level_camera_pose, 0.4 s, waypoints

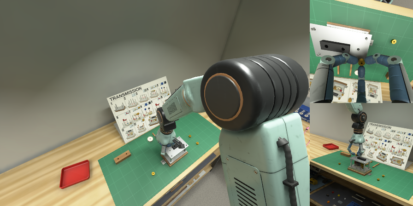R 53 635 371, 0 100 0, -96 1 -27, 19, tips 0 -17 132, 15 9 132, -16 9 133. Base. Camera 724, 0 66 75, 100 0 0
R513659343500600500404501473019t500500500i500500500m500500500 B500500500

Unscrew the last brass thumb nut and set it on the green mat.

R513659343500600500423500564020
